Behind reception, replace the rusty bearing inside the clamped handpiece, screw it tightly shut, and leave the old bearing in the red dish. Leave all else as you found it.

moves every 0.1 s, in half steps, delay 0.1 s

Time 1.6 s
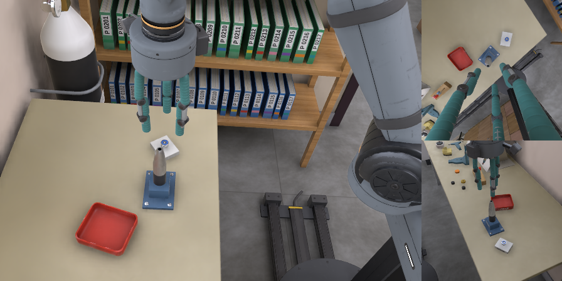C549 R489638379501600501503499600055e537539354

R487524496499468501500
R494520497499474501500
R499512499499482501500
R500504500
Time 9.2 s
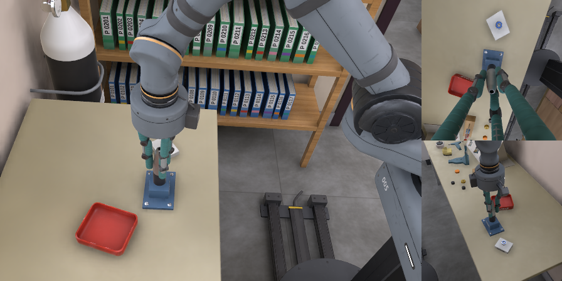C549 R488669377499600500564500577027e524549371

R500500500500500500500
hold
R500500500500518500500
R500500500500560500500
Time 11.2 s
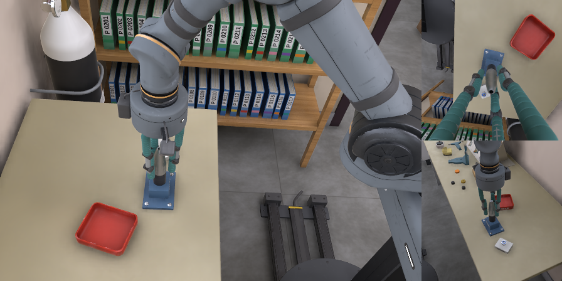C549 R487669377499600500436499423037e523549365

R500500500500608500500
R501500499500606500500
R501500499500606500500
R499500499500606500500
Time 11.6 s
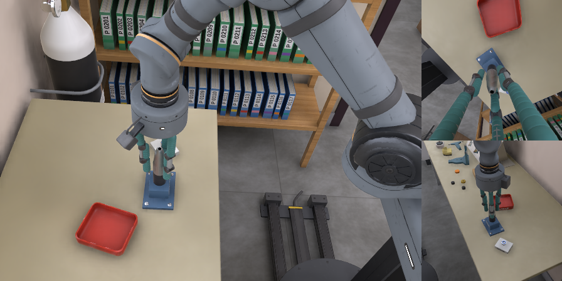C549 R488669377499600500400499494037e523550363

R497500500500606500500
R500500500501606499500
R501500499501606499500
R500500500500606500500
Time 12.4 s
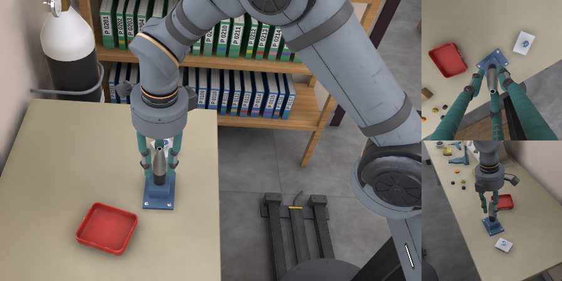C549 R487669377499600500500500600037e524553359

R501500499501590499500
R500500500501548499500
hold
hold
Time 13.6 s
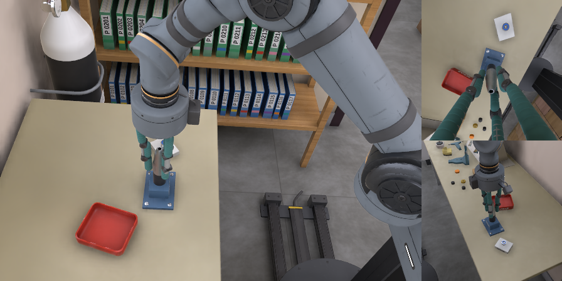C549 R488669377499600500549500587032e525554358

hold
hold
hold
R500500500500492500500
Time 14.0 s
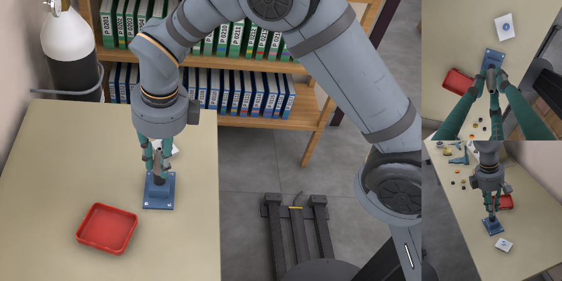C549 R488669377499600500549500587026e525554358

R500500500500452500500
R500500500500412500500
R500500500500394500500
R500500500500390500500
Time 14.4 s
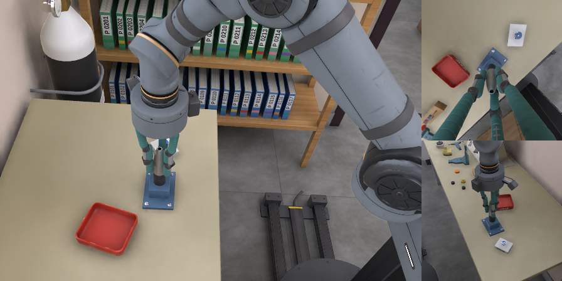C549 R488669378499600500506500600026e524553359

R500500500500390500500
R500500500500390500500
R500500500500390500500
R500500500500392500500
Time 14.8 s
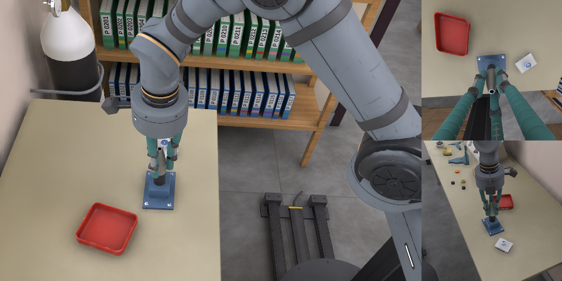C549 R488669378499600500430499571026e524552361

R500500500500390500500
R500500500500388500500
R500500500500392500500
R500500500500390500500
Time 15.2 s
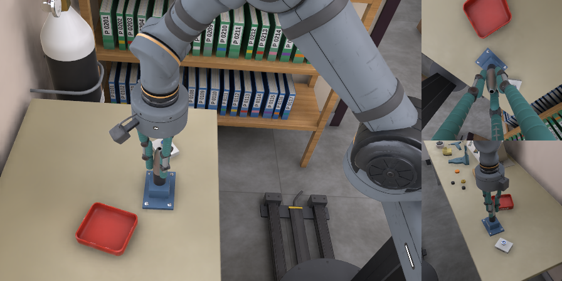C549 R488669378499600500400499496026e523550363

R500500500500390500500
R500500500500390500500
R500500500500392500500
R500500500500392500500
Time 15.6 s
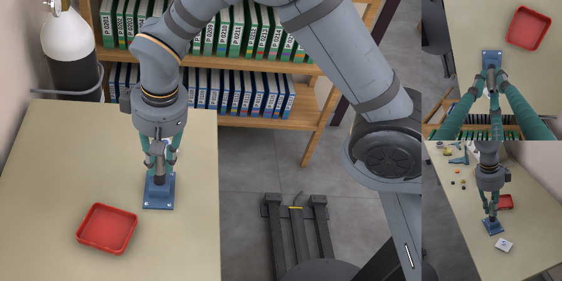C549 R488669378499600500437499423026e523550365

R500500500500392500500
R500500500500390500500
R500500500500390500500
R500500500500390500500
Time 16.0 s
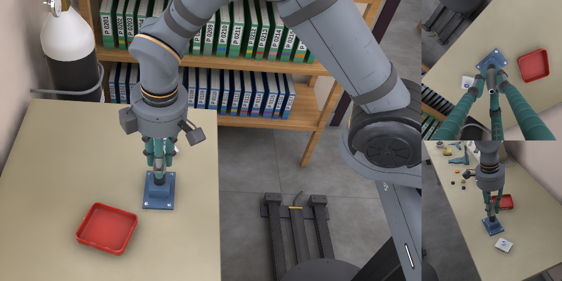C549 R488669378499600500515500401026e523549367

R500500500500390500500
R500500500500392500500
R500500500500392500500
R500500500500390500500
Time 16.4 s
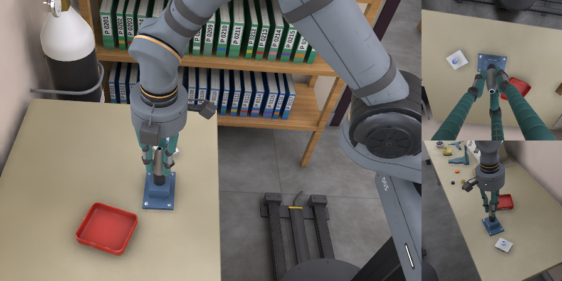C549 R488669377500600500583500444026e523549368

R500500500500390500500
R500500500500390500500
R500500500500390500500
R500500500500390500500
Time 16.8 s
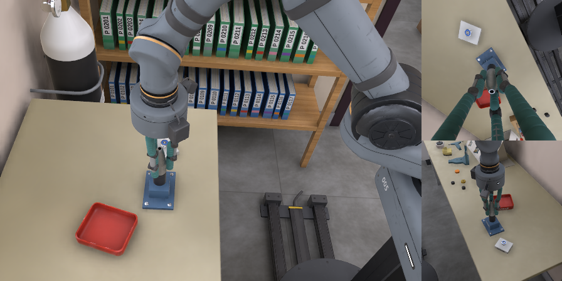C549 R488669377500600500597500524026e524549370

R499500501500390500500
R499500501500396500500
R499500501500436500500
hold
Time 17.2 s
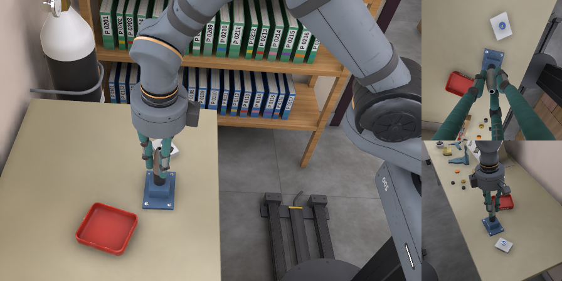C549 R488669377499600500552500585026e525549371

hold
R499500501500500500500
hold
R499500501500500500511
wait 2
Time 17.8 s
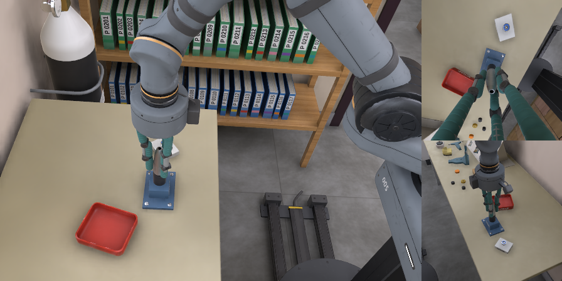C549 R488669377499600500549500587027e525549372

hold
R501500499500508500500
R501500499500548500500
R500500500500588500500
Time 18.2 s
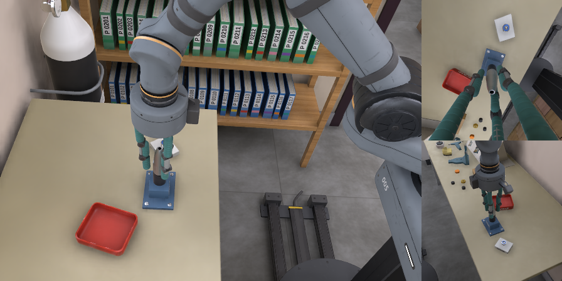C549 R488669378499600500551500586037e525549372

R500500500500606500500
R500500500500608500500
R500500500500610500500
R501500499500608500500
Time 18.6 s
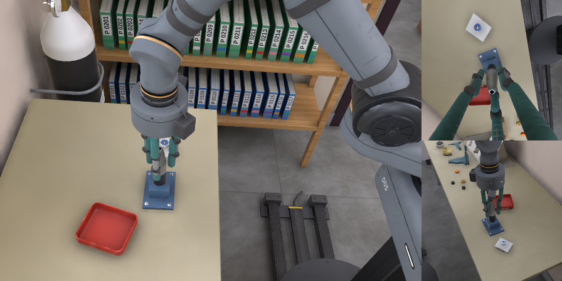C549 R488669378499600500596501529037e524549371

R501500499500608500500
R499500499500608500500
R499500499500608500500
R500500500500610500500
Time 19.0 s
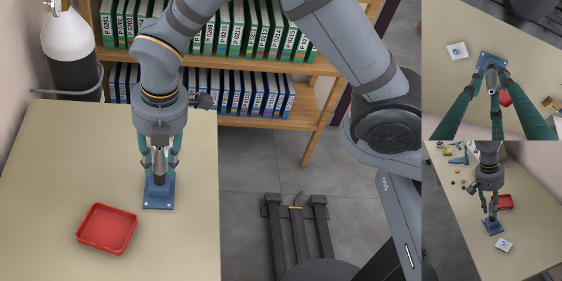C549 R488669377499600500586500448037e523549369

R501500501500610500500
R500500500500610500500
R500500500500610500500
R500500500500608500500
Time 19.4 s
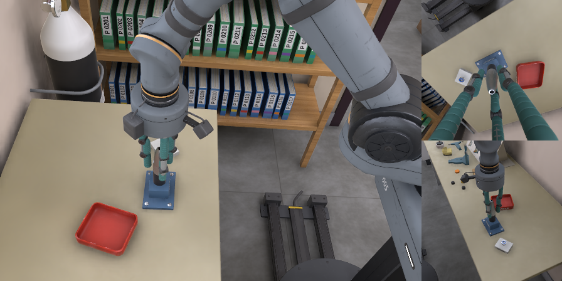C549 R488669377499600500519500402037e523549367

R500500500500608500500
R500500500500608500500
R500500500500610500500
R500500500500610500500
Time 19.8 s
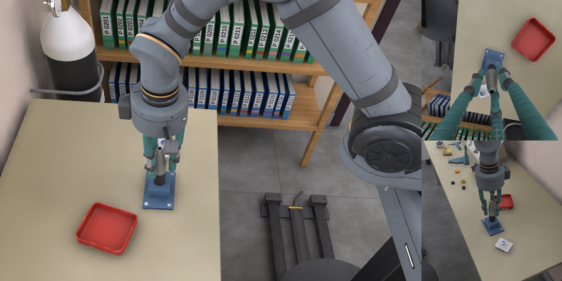C549 R488669377499600500440499420037e523549366

R501500499500610500500
R501500499500610500500
R500500500501610499500
R500500500501608499500
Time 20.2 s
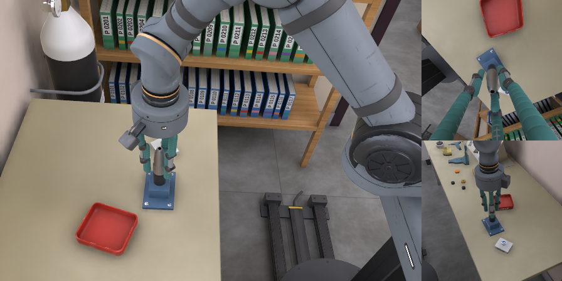C549 R488669377499600500400499491037e523550364

R500500500500608500500
R500500500500610500500
R500500500500610500500
R500500500500608500500
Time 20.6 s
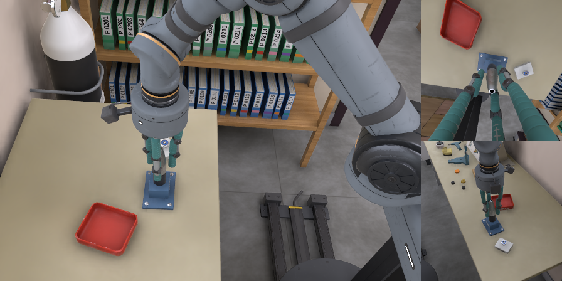C549 R488669377499600500427500568037e524551362

R500500500500608500500
R500500500500610500500
R500500500501610499500
R500500500501600499500
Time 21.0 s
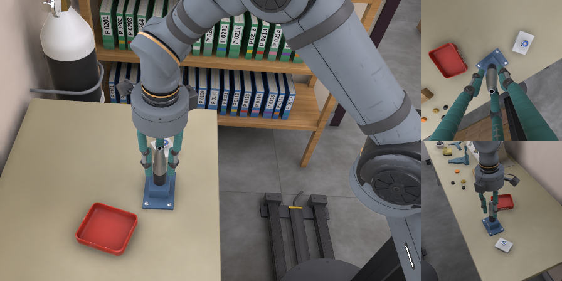C549 R488669377499600499502501600037e525552360

R500500500500562500500
R500500500500522500500
hold
hold
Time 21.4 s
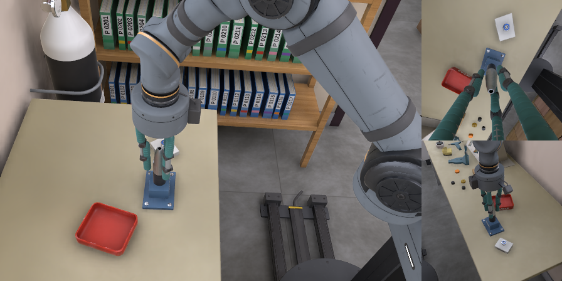C549 R488669378499600500549501587037e525553359

R499500499500500500463
hold
hold
hold
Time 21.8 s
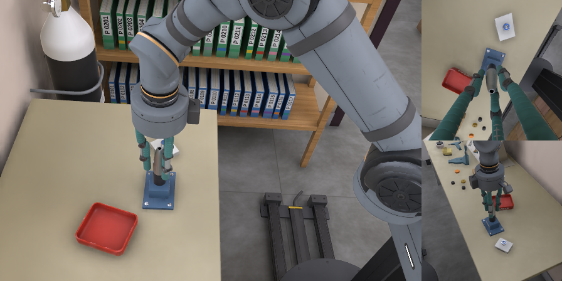C549 R488669377499600500549500587033e525553359

hold
hold
hold
hold
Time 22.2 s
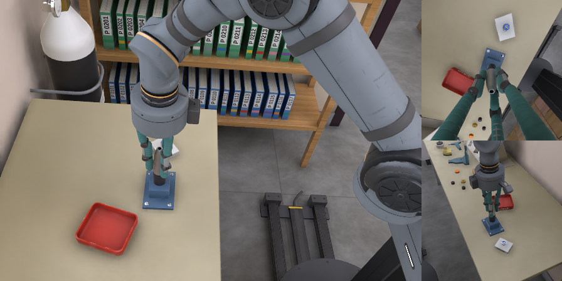C549 R488669377499600500549500587026e525553359

R501500499500492500500
R501500499500452500500
R501500499500412500500
R501500499500394500500
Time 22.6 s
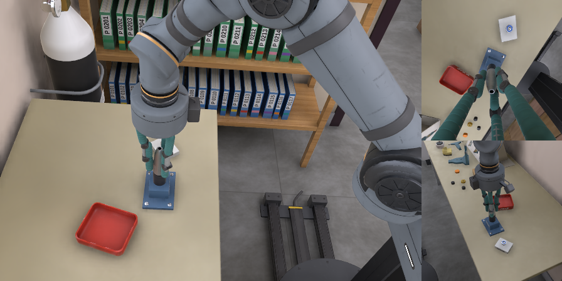C549 R488669377499600500542500591026e525553359

R501500499500392500500
R501500499500390500500
R501500499500392500500
R500500497500390500500
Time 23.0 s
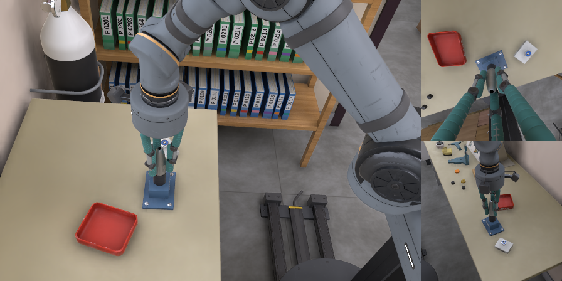C549 R488669378499600500455500589026e524552360

R500498497500390500500
R500498497500390500500
R500498497500390500500
R500498497500390500500
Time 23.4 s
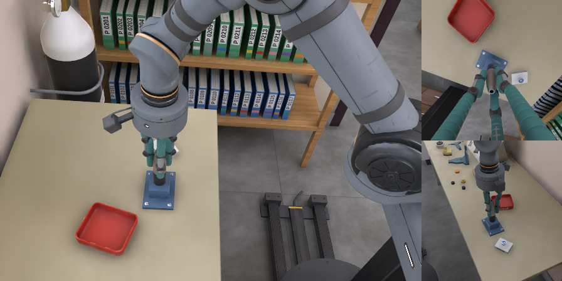C549 R488669378499600500404499527026e523550362

R500498497500390500500
R500498497500390500500
R500498497500390500500
R500498497500392500500
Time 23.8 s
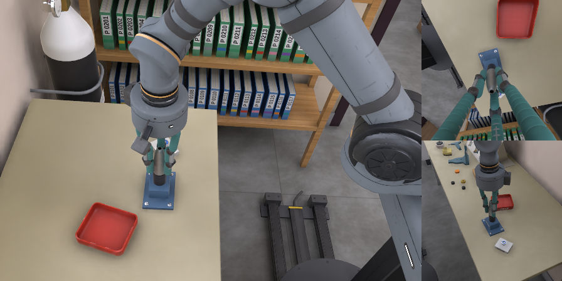C549 R488669378499600500416499446026e523550364

R500498497500392500500
R500498497500392500500
R500498497500390500500
R500498497500390500500
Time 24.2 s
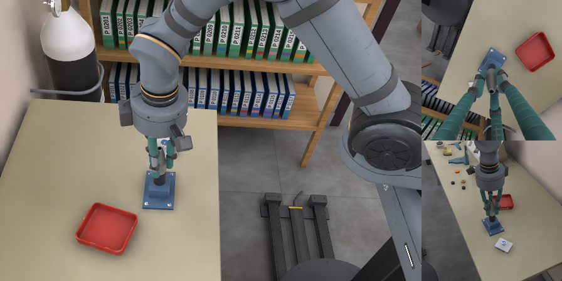C549 R488669378499600500474500404026e523549366

R501498499500390500500
R501498499500390500500
R501498499500392500500
R501498499500390500500
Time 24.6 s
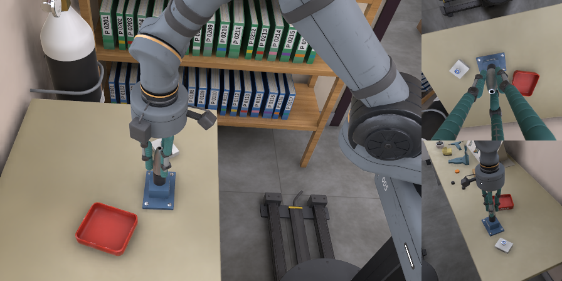C549 R488669377499600500562500422026e523549368

R500496500500392500500
R500496500500390500500
R500496500500392500500
R500494500500390500500
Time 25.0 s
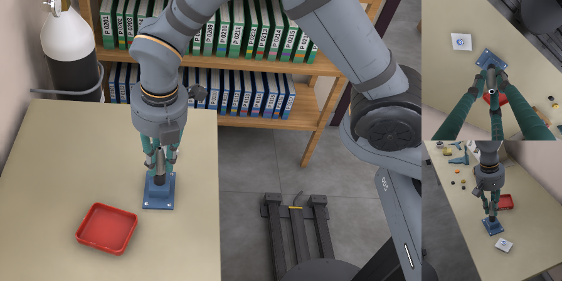C549 R488669377499600500600501494026e524549370

R500494500500392500500
R500492500500390500500
R500492500500398500500
R499492499500438500500
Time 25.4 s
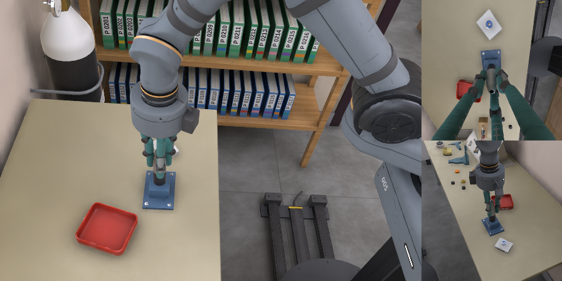C549 R488669377500600500571500570026e525549371

R499492499500478500500
hold
hold
R501500499500500500500
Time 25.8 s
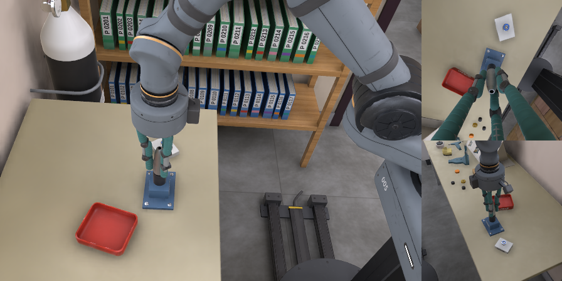C549 R488669377500600500549500587026e525549372

hold
hold
hold
R500500500500500500500
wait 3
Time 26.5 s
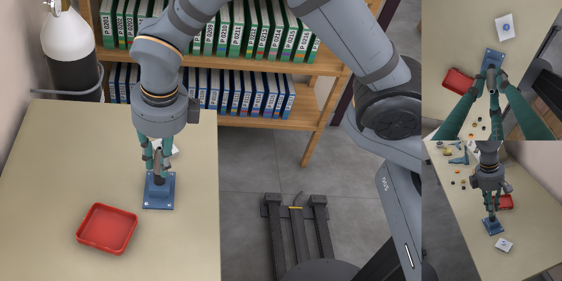C549 R488669377499600500548500588026e525549372

R500500500500500500511
hold
hold
hold
hold
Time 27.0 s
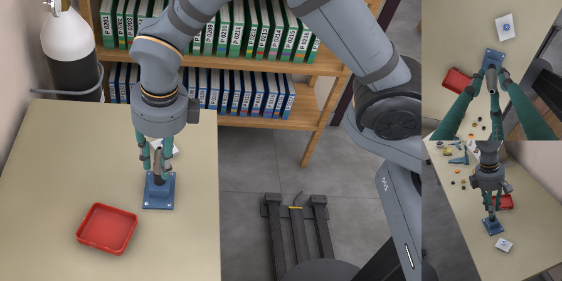C549 R488669377499600500548500588037e525549372

R500498500500530500500
R500494500500576500500
R499494499500604500500
R499498499500610500500
